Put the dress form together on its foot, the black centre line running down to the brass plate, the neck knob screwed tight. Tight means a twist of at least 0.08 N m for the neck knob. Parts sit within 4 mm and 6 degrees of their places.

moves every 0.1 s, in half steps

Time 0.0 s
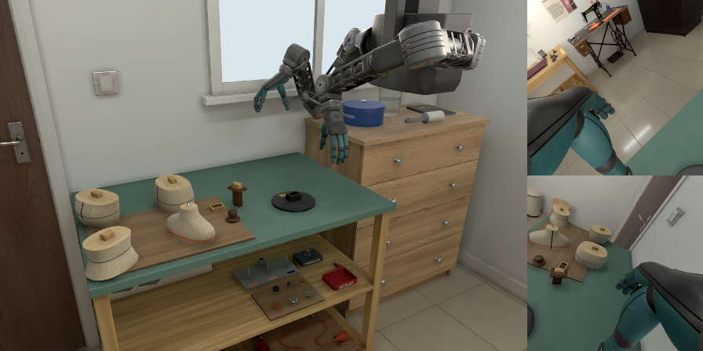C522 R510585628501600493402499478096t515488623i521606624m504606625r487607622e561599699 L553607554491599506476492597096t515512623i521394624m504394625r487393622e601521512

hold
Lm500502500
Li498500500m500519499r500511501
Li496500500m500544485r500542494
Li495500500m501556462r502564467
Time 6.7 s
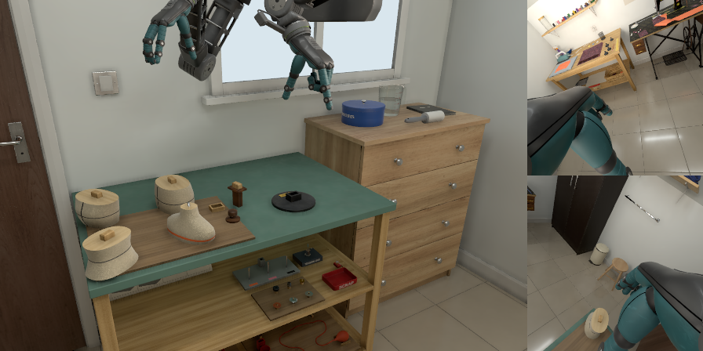C522 R444525501505600495437499423096t515488623i521606624m504606625r487607622e444539592 L523547469489599499421492561072t515512623i516394624m506457574r490460566e589460466

B558457562
B554456560
B549455559
B545455557
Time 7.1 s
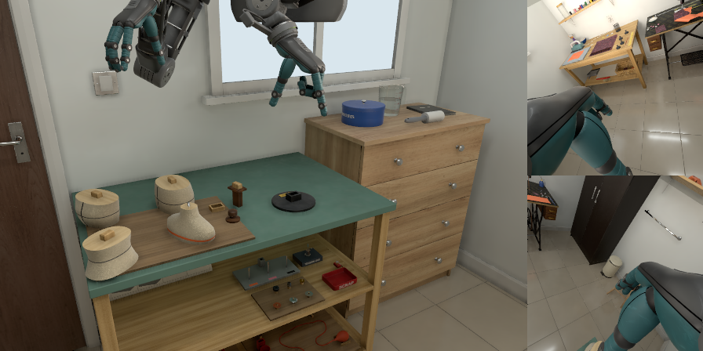C522 R433525470506600496452499412096t515488623i521606624m504606625r487607622e417539559 L517547454490599497412492546072t515512623i516394624m506457574r490460566e583460462

B542455554
B537456551
B532458549
B528460546
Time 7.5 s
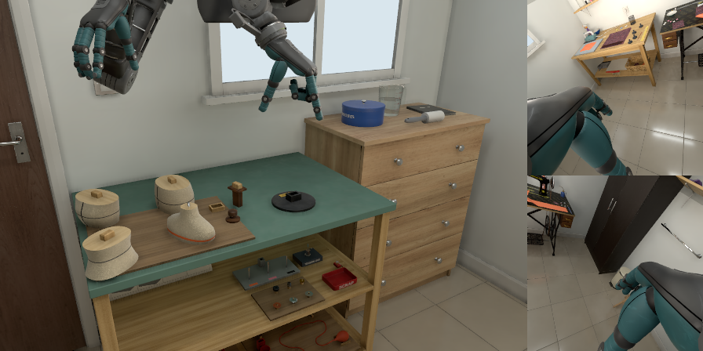C522 R428525449506600497464499407096t515488623i521606624m504606625r487607622e397539531 L513547445490599496406492533072t515512623i516395624m506457574r490460566e576460462

B525463542
B521467537
B517470533
B514474529
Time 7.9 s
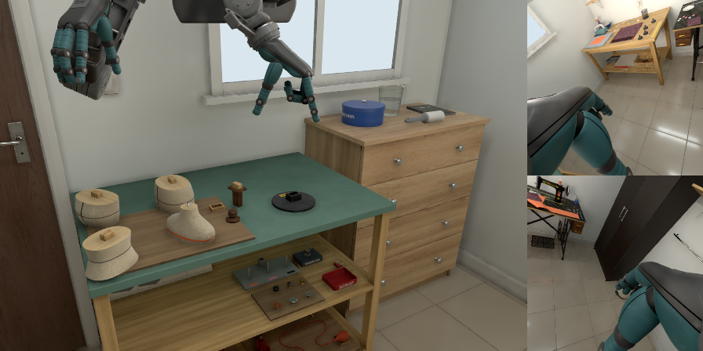C522 R425525434507600498476499403096t515488623i521606624m504606625r487607622e385539511 L511547439491599495403492522072t515512623i516395624m506457574r490460566e571460463

B511478524
B508482519
B506487515
B504492510
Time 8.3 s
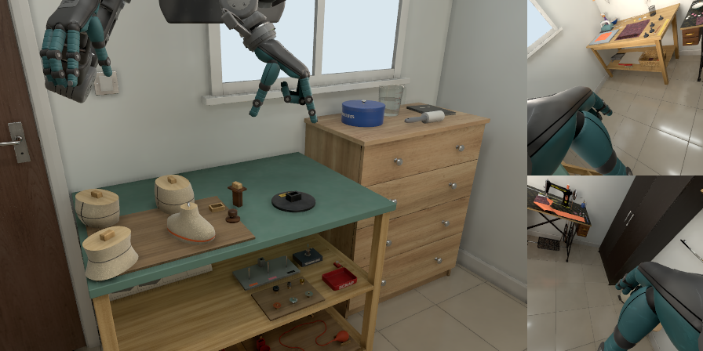C522 R424525426507600498482499402096t515488623i521606624m504606625r487607622e380539501 L509547437491599494402492516072t515512623i516394624m506457574r490460566e568460465

B502496505
hold
hold
hold
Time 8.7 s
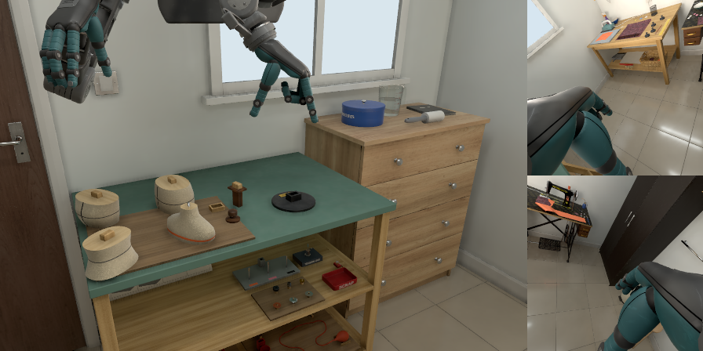C522 R425525425507600498482499402096t515488623i521606624m504606625r487607622e379539500 L510547437491599494401492515072t515512623i516394624m506457574r490460566e568460465

L495512519502496499500t500492502i500507502
L488526542504492499500t500488501i500511501
L483540564508488500500t500489501i500512501
L482548578509484498500t500489500i500512500
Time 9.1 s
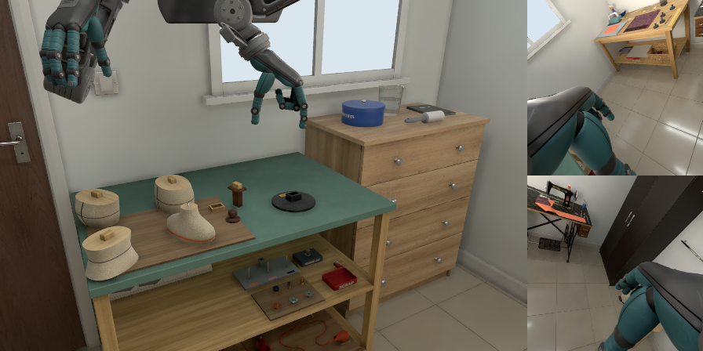C522 R425525425507600498482499402096t515488623i521606624m504606625r487607622e379539500 L507553447492600498401493508054t515501625i516407625m506457574r490460566e566464464

L478552583511482498500t499489500i499512500
L477554587511482498500t500488500i500512500
L479554588511484498500t500489500i500512500
L479554588511484498500t500490500i500511500
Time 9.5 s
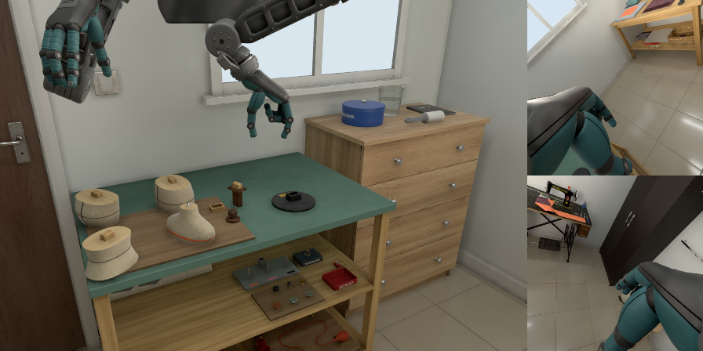C522 R425525425507600498482499402096t515488623i521606624m504606625r487607622e379539500 L502565467494600504400494494033t515487625i515422625m506457574r490460566e560475462

L478552585511482498500t500490500i500505500
L478552585512482501500t500501500i500501500
L479554588512484501500t501493499i501511498m500500499r500500499
L479554588510484500500t500497500i500503500m500500501r499500500
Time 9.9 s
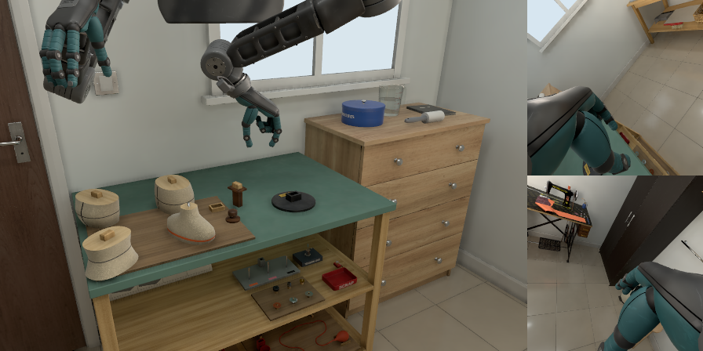C522 R425525425507600498482499402096t515488623i521606624m504606625r487607622e379539500 L497576486493599512402495481023t515481624i516430625m506457574r490460566e554488462

L477554587510482502500t501487498i501512498m500500499r500500499
L480554586512482503500t499500500i499497501m500500501r500500501
L482554586512484503500i499496500e495578532
L479554588510484502500e497582538
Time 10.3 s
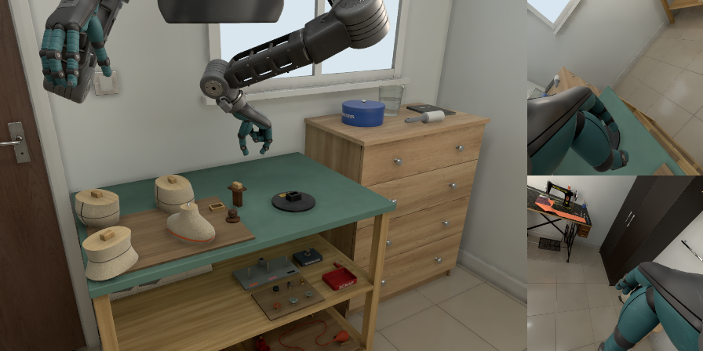C522 R425525425507600498482499402096t515488623i521606624m504606625r487607622e379539500 L492588505490598518405496468020t515478624i515429625m506457574r490460566e551503467

L479554590510482502500e500582545
L480554586512482503500e502580552
L482554586511484505500e506580561
L481554588509484504500e507574567
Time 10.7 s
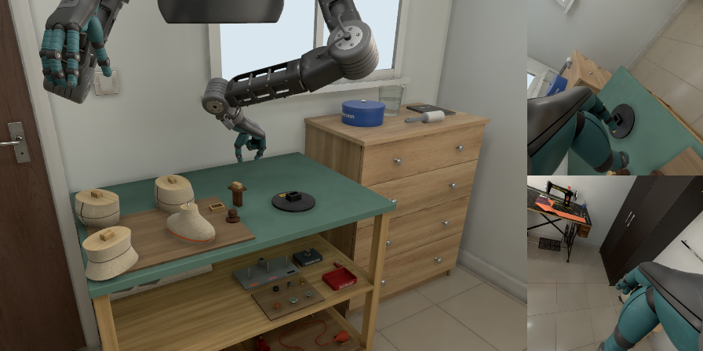C522 R425525425507600498482499402096t515488623i521606624m504606625r487607622e379539500 L488600525485596525411497455022t515479624i515427625m506457575r490460566e550521478

L481552590509482504500e500562560
L481554588509482504500e495552554
L482554586509484504500e502554570
L481552588509484506500e503550575
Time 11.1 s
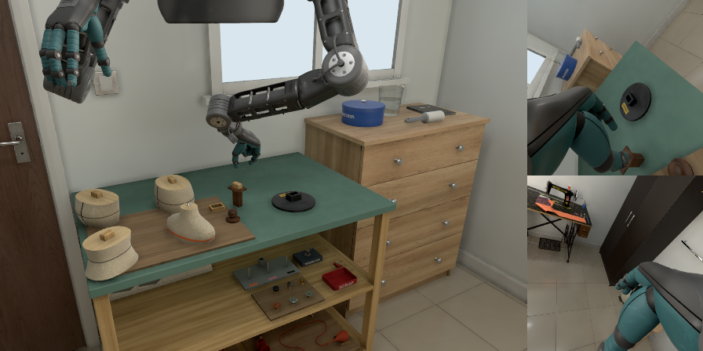C522 R425525425507600498483499402096t515488623i521606624m504606625r487607622e379539500 L483612544479593529417499444022t515479624i515427625m506457575r490460566e550534492

L481554588509484506500
L482554586509484506500
L480552586509484506500
L483548582509484506500e499532567
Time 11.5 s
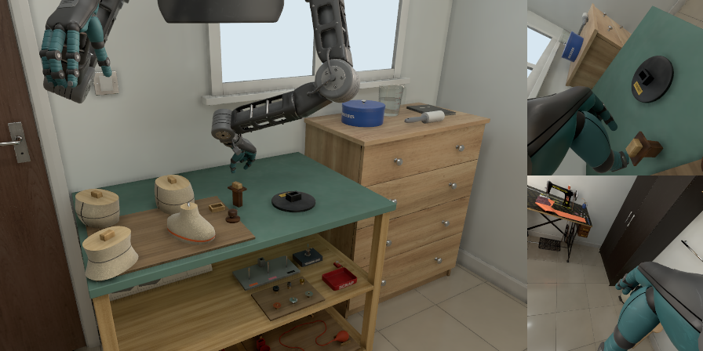C522 R425525425507600498482499402096t515488623i521606624m504606625r487607622e379538500 L478623563471590532425499434022t515479624i515427625m506457575r490460566e548542506

L486540569507486506500e506528571
L492530552505490505500
L494518527501494502500
hold
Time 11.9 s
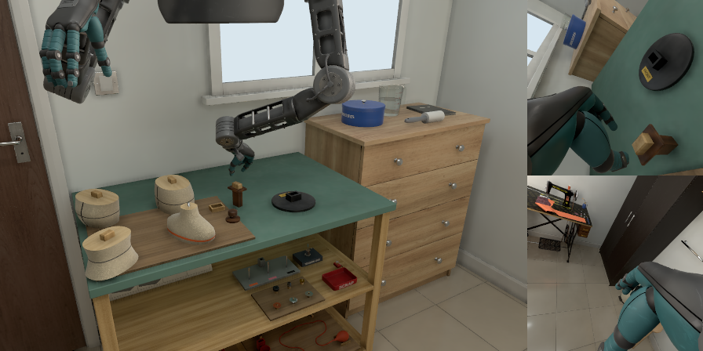C522 R425525425507600498482499402096t515488623i521606624m504606625r487607622e379539500 L476629573467588533429500429022t515479624i515427625m506457575r490460566e548546517

hold
hold
L500508500
L498518500
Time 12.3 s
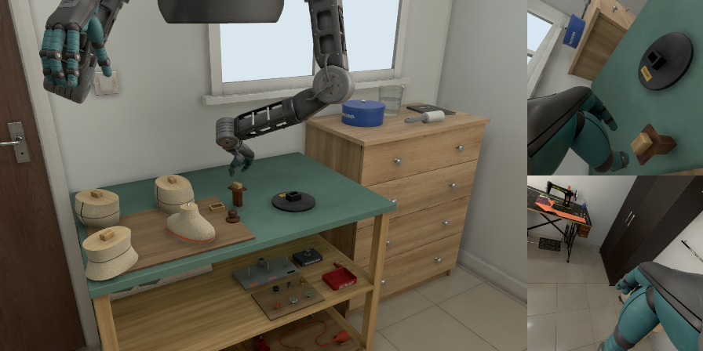C522 R425525425507600498482499402096t515488623i521606624m504606625r487607622e379539500 L476630573467588533429500429022t515479624i515427625m506457575r490460566e548546517

L496526499
L496534499500500502500
L498538500
L500536500t500495500i500503500
